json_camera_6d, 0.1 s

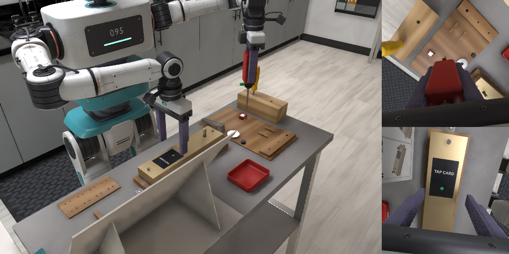R -55 51 1005, 1 83 55, -70 -39 60, 85. L 204 -176 1127, 2 83 55, 8 55 -83, 42. Base. Camera 696, -2 -83 -55
{"right": {"position": [-0.055, 0.051, 1.005], "rotation": [-0.711, 0.397, -0.581, -0.703, -0.387, 0.596], "gripper": 0.085}, "left": {"position": [0.204, -0.176, 1.127], "rotation": [0.997, -0.063, 0.055, 0.081, 0.547, -0.833], "gripper": 0.042}, "base": [0.000, 0.000, 0.000]}

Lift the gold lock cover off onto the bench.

{"right": {"position": [-0.028, 0.047, 1.022], "rotation": [-0.710, 0.401, -0.579, -0.704, -0.382, 0.599], "gripper": 0.085}, "left": {"position": [0.227, -0.188, 1.143], "rotation": [0.971, -0.152, 0.186, 0.239, 0.535, -0.811], "gripper": 0.032}, "base": [0.000, 0.000, 0.000]}
